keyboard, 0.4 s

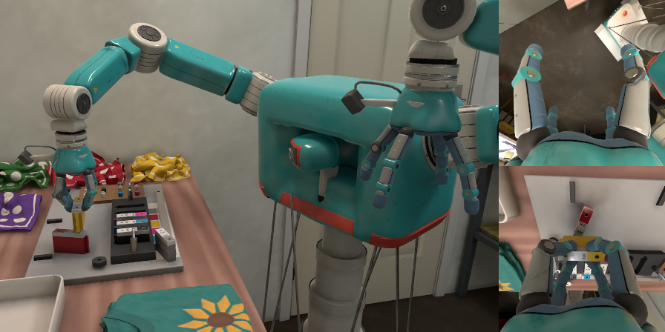R -350 362 851, 0 100 0, 46 0 89, 25, tips 0 -19 122, 18 0 122, 0 19 123, -18 0 123. L 216 188 524, 0 100 -1, -64 1 77, 126, tips 0 73 123, 73 0 123, 0 -73 123, -73 0 123. Base. Camera 488, 1 30 95, 100 -3 0

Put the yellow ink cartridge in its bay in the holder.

R> d26 w44 e31 x15
